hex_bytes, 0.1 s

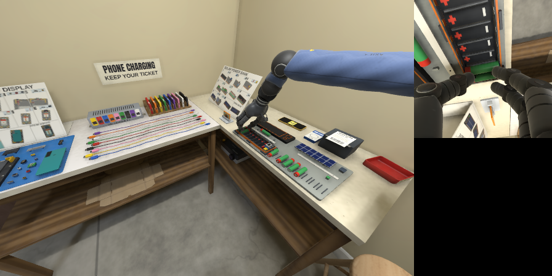R 218 421 672, -17 93 32, -96 -9 -25, 28, tips 0 -26 176, 15 25 177, -15 25 178. Camera 475, 0 60 80, 100 0 0

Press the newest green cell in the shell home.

8637E078080A8137F18A980079C7FC80086E7FC800848800
